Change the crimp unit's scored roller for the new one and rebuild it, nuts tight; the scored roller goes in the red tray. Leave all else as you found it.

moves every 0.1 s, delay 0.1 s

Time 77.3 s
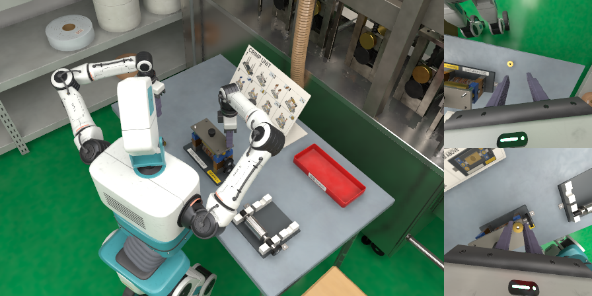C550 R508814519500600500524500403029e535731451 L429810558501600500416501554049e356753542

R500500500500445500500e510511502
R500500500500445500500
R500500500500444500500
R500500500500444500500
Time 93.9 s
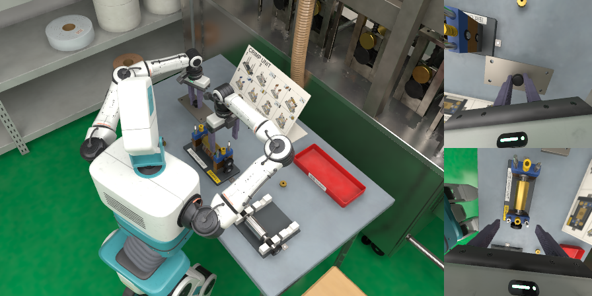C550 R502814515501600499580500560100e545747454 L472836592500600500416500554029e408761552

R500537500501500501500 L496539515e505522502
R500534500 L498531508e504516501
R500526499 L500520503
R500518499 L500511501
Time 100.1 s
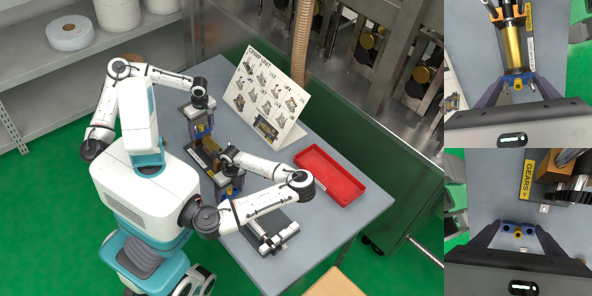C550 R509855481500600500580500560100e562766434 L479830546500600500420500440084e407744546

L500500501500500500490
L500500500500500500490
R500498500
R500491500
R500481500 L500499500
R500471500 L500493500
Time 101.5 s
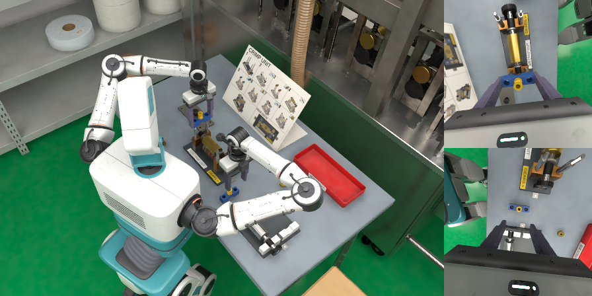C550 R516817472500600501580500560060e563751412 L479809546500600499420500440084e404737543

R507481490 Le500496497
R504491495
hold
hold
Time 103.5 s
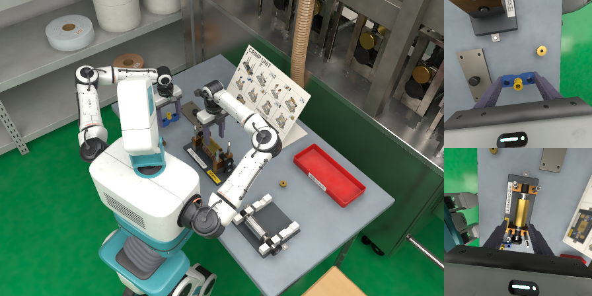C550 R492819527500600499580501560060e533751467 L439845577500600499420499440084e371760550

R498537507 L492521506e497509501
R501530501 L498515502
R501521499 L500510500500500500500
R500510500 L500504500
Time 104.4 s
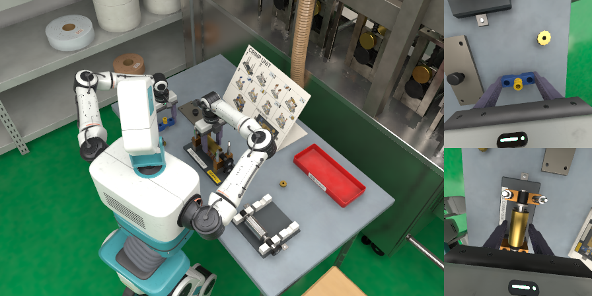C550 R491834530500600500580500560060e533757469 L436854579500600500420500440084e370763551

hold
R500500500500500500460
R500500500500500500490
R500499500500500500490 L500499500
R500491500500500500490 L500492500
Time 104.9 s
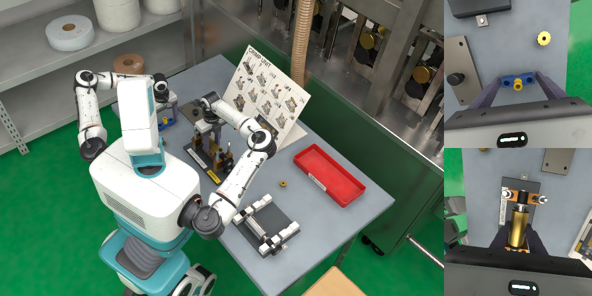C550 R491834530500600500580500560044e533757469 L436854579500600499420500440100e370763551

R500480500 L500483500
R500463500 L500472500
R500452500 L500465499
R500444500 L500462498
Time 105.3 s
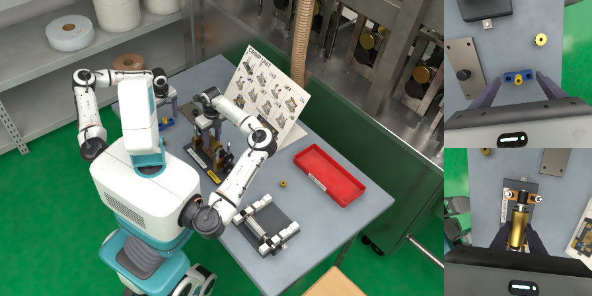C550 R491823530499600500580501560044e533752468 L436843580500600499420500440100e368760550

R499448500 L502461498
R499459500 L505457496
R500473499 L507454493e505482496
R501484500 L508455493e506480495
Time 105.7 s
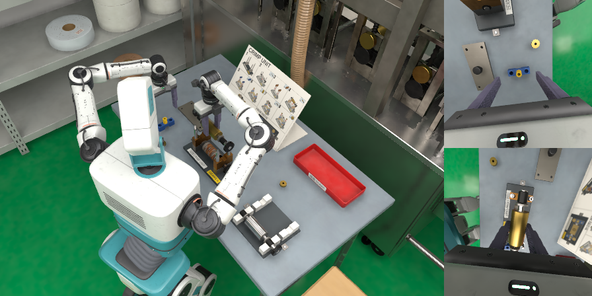C550 R491807531499600500580500560044e530746466 L438825578500600499420500440100e369754548

R500492499 L508458493
L506468495
L503480497501500500500
L502491498
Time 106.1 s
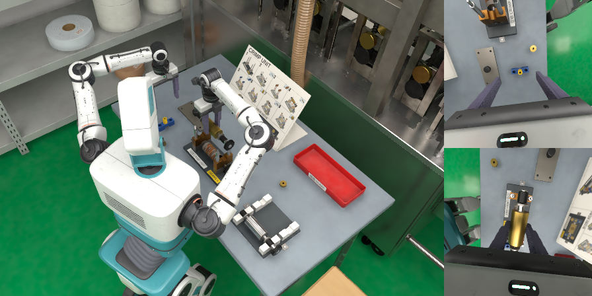C550 R491806531499600500580500560044e530745466 L441811576500600500420500440100e371748547

L500497498
hold
R500495499499500499500
hold
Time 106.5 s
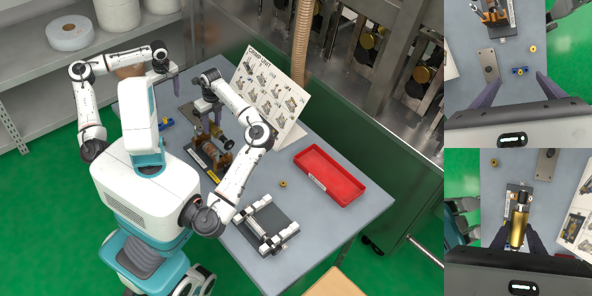C550 R491806531500600500580500560044e530745466 L441810576500600500420500440100e371748547

hold
hold
hold
R499495499
L499499499
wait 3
R505495492 L506499494
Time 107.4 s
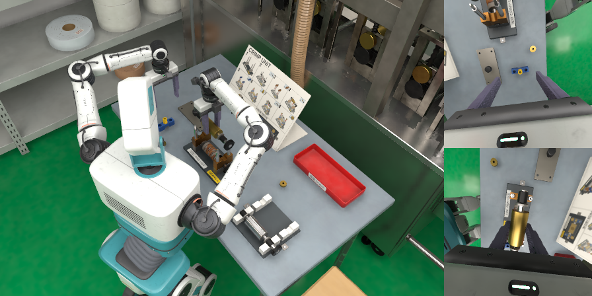C550 R491806531500600500580500560044e530745467 L441810576500600500420500440100e371748547

R512495484e516495485 L514498488
R521494473e525494476 L524497481
R528494466e530495469 L532495475
R531495461e532497464 L537495471
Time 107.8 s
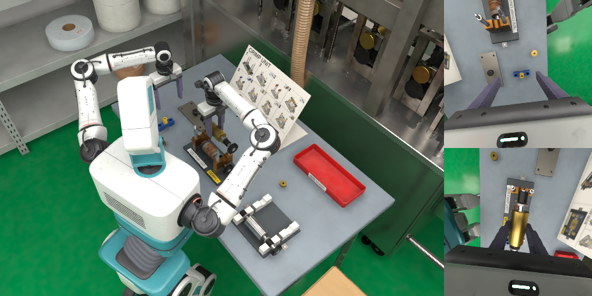C550 R497806522500600500580500560044e540744457 L448809570500600500420500440100e378745547

R532495460e531499461 L538495469
R532495459e528500459 L538496469
R532496459e526502457 L539495470
R532499459e524506457 L537495471
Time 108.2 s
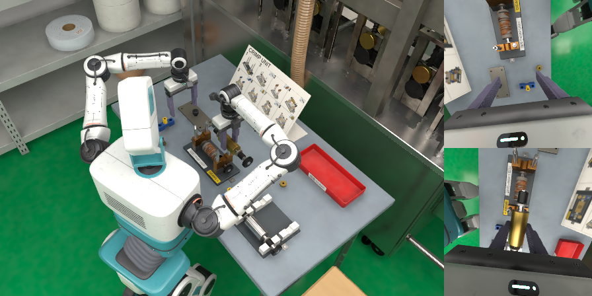C550 R511806505500600501580500560044e553745439 L465807557500600500420500440100e393741546

R532503461e521509457 L533496473
R530511462e519513457 L525497480
R528518464e516516459 L516498487
R527522465e513517460 L507499494
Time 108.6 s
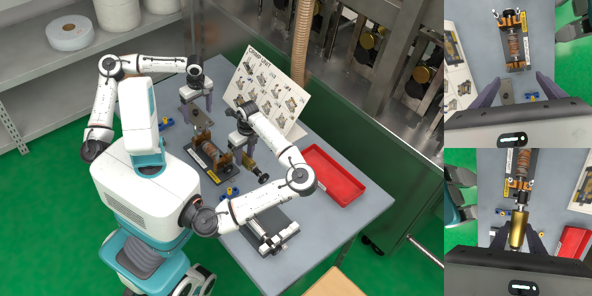C550 R525811489500600501580500560044e562751420 L478806547500600500420500440100e403739544

R527523467e510518461
R527523467e508520458 L499499500
R527523466e504520459
R527523466e501520458
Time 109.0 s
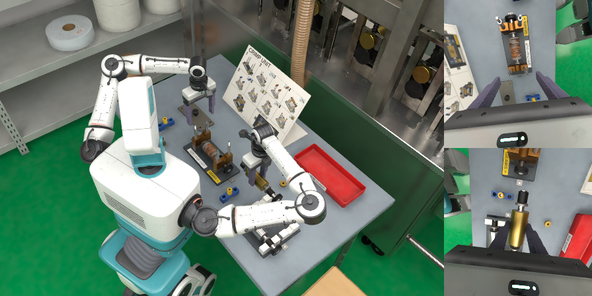C550 R537824474500600501580500560044e566761402 L479806546500600500420500440100e404738544

R526523467e498520459
R525521468e495519462
R522519470e493516466
R517513478
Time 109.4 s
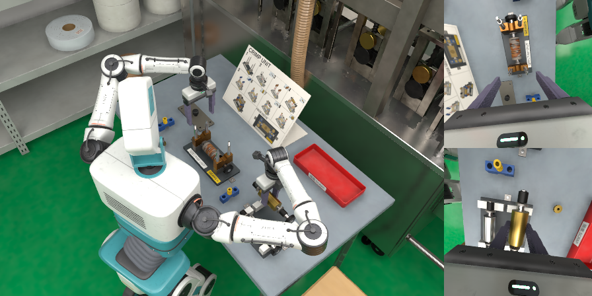C550 R549836460500600500580500560044e563770384 L479806546500600500420500440100e404738544

R511507486
R505500494
R501496498
hold
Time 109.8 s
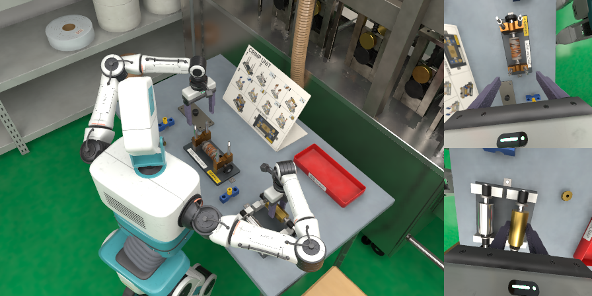C550 R553840454500600500580500560044e562772380 L479806546500600500420500440100e404738544

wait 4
R499494501
hold
hold
hold
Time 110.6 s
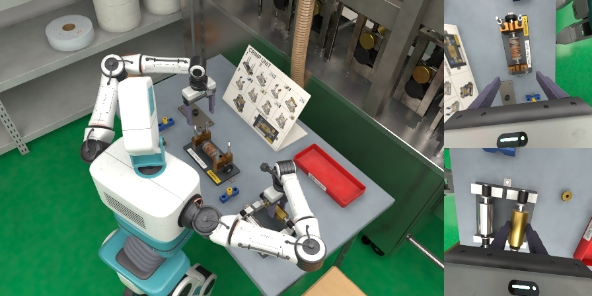C550 R553840455500600500580500560044e562772380 L479806546500600500420500440100e404738544

R498496501 L499508500
R497498501 L499519500
R498502501 L499529501
R499506500 L499535500e502511506
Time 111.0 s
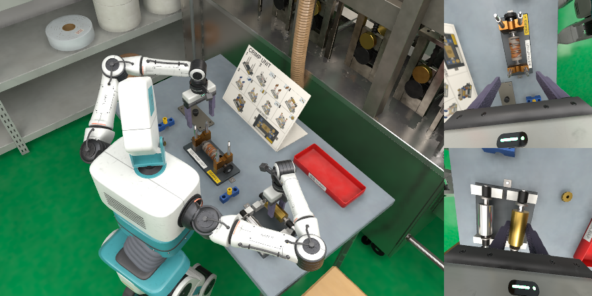C550 R552842455500600500580500560044e562772381 L479813546500600500420500440100e404741545

R499509499 L499538500e503511505
R499510499 L500539500
R499508500 L500538500
R500508500500500499516 L499535500
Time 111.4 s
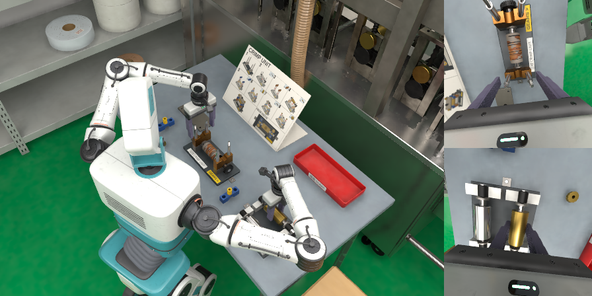C550 R552848455500600500580500560044e563773381 L479830546500600500420500440100e406747548

R500504500 L499528500
L499519500
L500510500
hold
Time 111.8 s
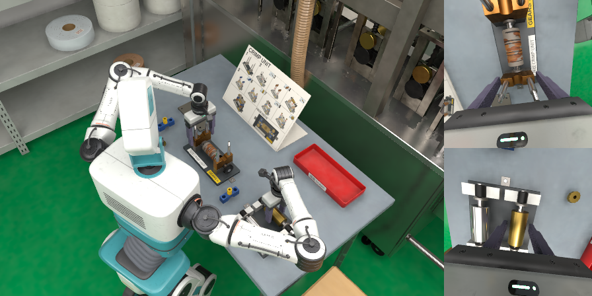C550 R552849455501600500580499560060e563774381 L479839546500600500420500440100e406752549

R499500499
L500499500500500500460
L500500500500500500460
L500500500500500500460
hold
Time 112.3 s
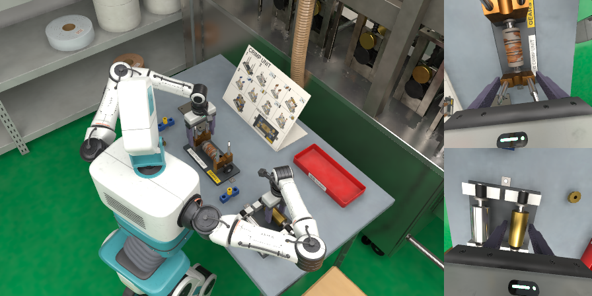C550 R552849455501600500580499560060e563774381 L479839546500600500420500440096e407752549

L500499500500500500460
L500499500500500500490
L500499500499500500490
L500499500500500500490
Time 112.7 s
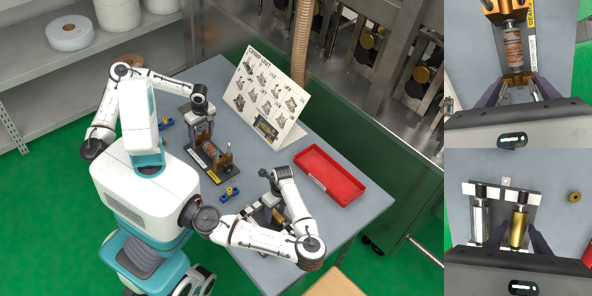C550 R552849455501600500580500560060e563774381 L479839546500600500420500440084e406752550

R500499500 L500499500500500500500
R500493500
R500484500 L500498500
R500475500 L500491500
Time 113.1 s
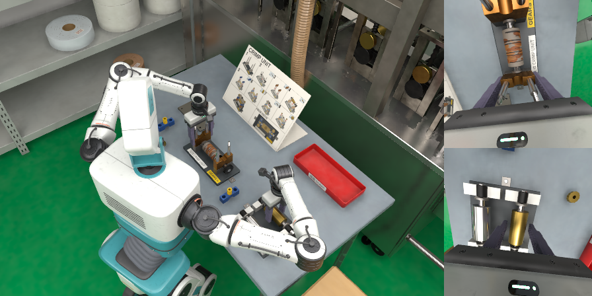C550 R552845455501600500580500560060e563773381 L479839546500600500420500440084e406752550

R499468501500500500540 L500482500e499489496
R493466507 L500470500
R487467515 L500460500
R482469522e506479529 L500456500
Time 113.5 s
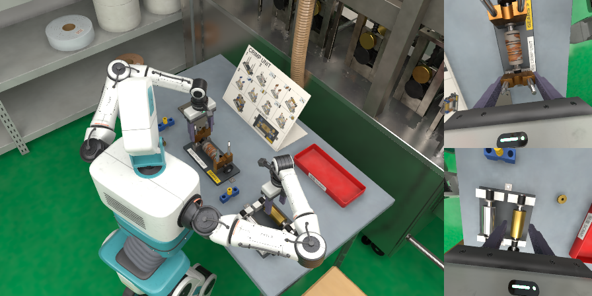C550 R549831458501600500580499560083e564769385 L479828546500600500420500440084e405747548

R478471526e505475534 L500456500
R476471528 L500458499
R476471529 L500461500
R477473527 L500469500
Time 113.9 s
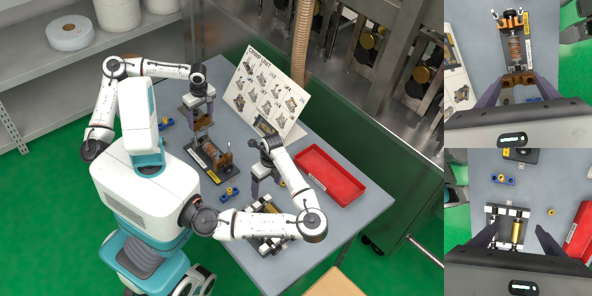C550 R539818470501600500580499560100e565759400 L479810546500600500420500440084e404740545

R480476524 L500479500
R485482518 L500489500
R490488512 L500495500
R495494505501500501500
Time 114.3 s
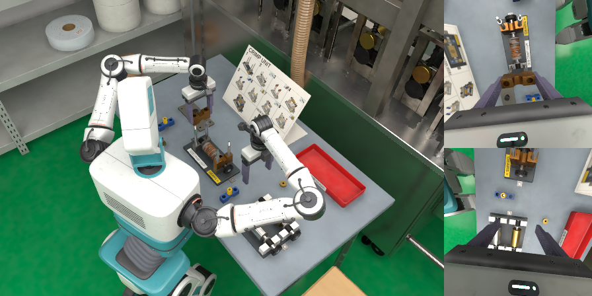C550 R533810478501600500580500560100e564753411 L479805546500600500420500440084e404739544

hold
hold
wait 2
R500500500
hold
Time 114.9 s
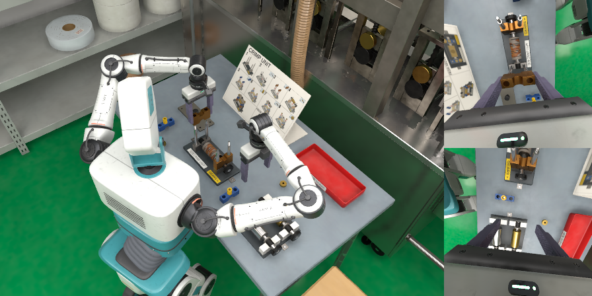C550 R532810479500600500580500560100e564753411 L479805546500600500420500440084e404739544

R501501500
hold
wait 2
R494499506 L499493501
R488498514 L496488504e497494497
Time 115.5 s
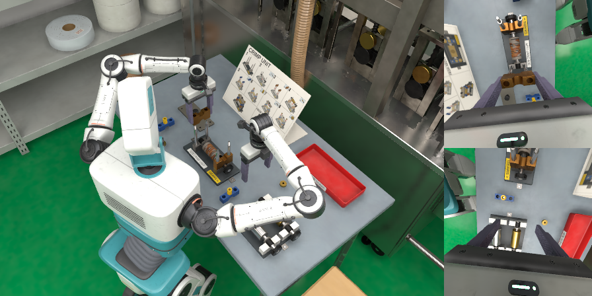C550 R532810479500600500580500560100e563753412 L479805546500600500420500440084e404739544

R480497523e492487529 L489491514e490497500
R474496530 L482497525e484503504
R470495536 L474500535e479506506
R468495538 L470500540
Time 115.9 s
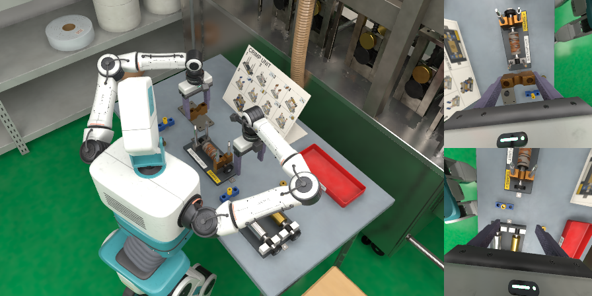C550 R523809490500600500580500560100e559747427 L473802554500600500420500440084e397739545

R468495538 L468500542
R468495537 L468500542
R471496535 L470500541
R474499531 L473500537e487505502
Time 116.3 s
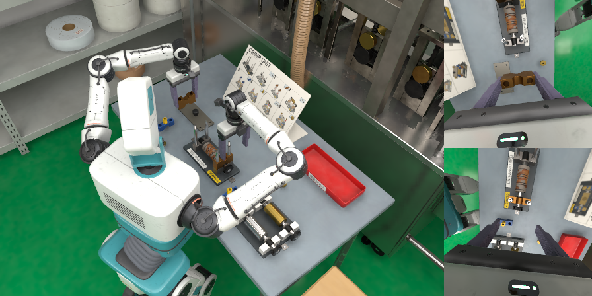C550 R509807507500600500580500560100e549744446 L459803572500600499420500440084e388744548

R482509521 L479499528e492502501
R490521511 L486498518e495502500
R497530504 L493498508e498501500
R500535501
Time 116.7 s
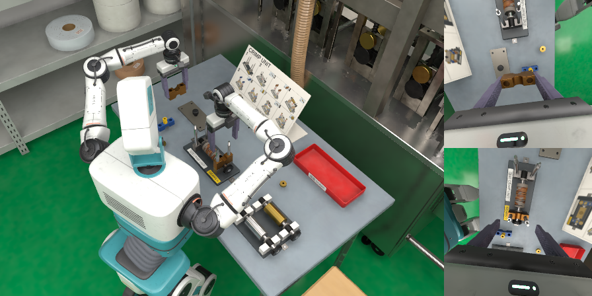C550 R502812515500600500580500560100e545747453 L451804583500600500420500440084e385745548

R500537500
R500537500e503513504
R500536499
R500533499
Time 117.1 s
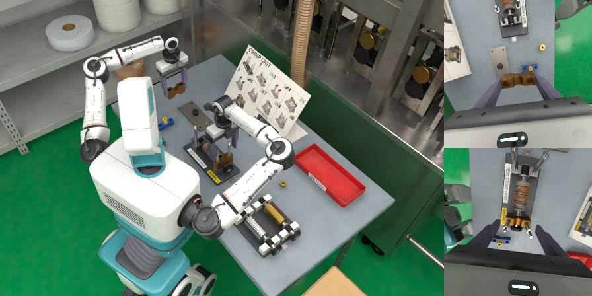C550 R503829515500600500580500560100e547753455 L451804584500600500420500440084e385745548

R500527499
R500518500
R500509500
hold
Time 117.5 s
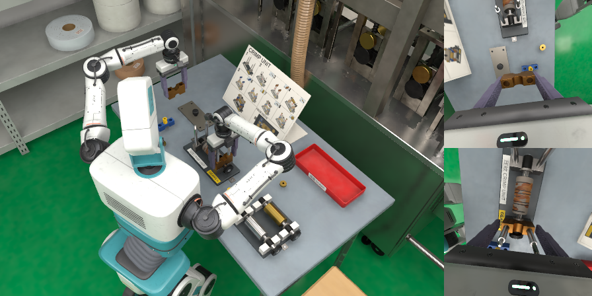C550 R503839515500600500580500560100e548757456 L451804583500600500420500440084e385745548

hold
R500499500500500500460
R500499500500500500460
R500500500500500500460
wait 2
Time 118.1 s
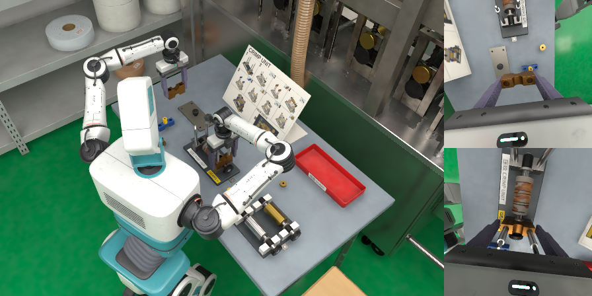C550 R502839515500600500580500560084e548757456 L451804583500600500420500440084e385745548

R500499500500500500460
R500498500500500500490
R500491500500500500490
R500482500500500500490 L500498500
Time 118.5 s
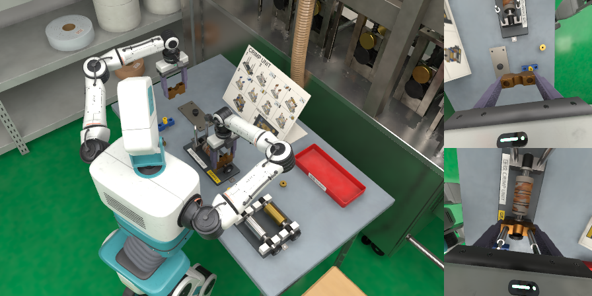C550 R502838515500600500580500560084e548757456 L451804584500600500420500440084e385745548

R500470500
R500460499
R500456500
R500456500
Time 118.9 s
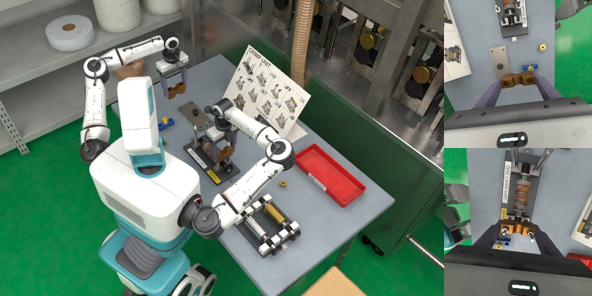C550 R502823515500600500580500560084e547751454 L451804584500600500420500440084e385745548

R500458499
R500461499e493481496
R500469500e494485497
R500479500e495490498
